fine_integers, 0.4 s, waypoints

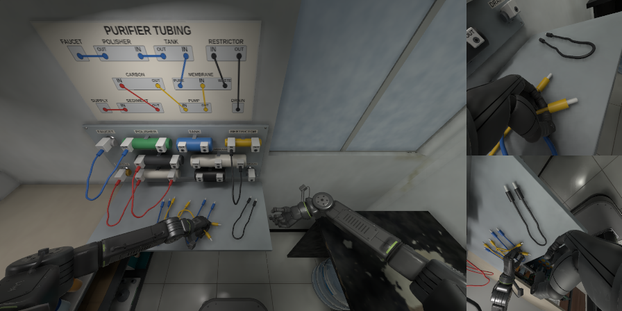R 422 -144 150, -3 100 8, -4 8 -100, 14, tips 14 20 90, 14 59 91, 5 36 62, -8 34 56, -18 33 50. L 409 125 1, -10 -16 -98, -83 56 0, 1, tips 15 -28 91, 16 -46 92, 6 -36 62, -8 -34 55, -18 -33 50. Base. Head 0 44. Camera 136 0 746, 72 0 -69, 0 -100 0
42161,-14421,14987,-14901,57,559,1444,1397,2042,9045,1428,5861,9135,508,3632,6219,-810,3380,5573,-1758,3267,4967,40927,12470,61,13916,-26253,1372,54,1477,-2804,9061,1558,-4597,9209,572,-3639,6210,-827,-3400,5534,-1805,-3267,5035,0,0,0,-10,7595

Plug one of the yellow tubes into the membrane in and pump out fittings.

41293,-12204,14236,-14206,2128,716,1437,1401,1987,9027,1433,5847,9129,506,3633,6229,-813,3385,5589,-1705,3261,4944,40837,12330,3914,14420,-25299,1293,40,1493,-3428,8934,1684,-3855,8979,571,-3638,6212,-828,-3404,5564,-1802,-3287,5023,16,-2,-1,-26,7598
